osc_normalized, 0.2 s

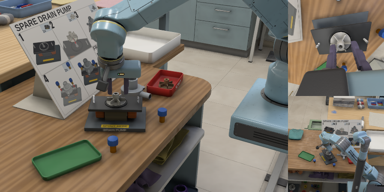R 470 406 101, 13 -19 -97, -84 -54 -1, 32. Camera -48 1151 547, 43 -78 -46, -87 -49 1

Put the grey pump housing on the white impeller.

[0.029, -0.091, 0.061, 0.020, 0.025, 0.161, -0.43]
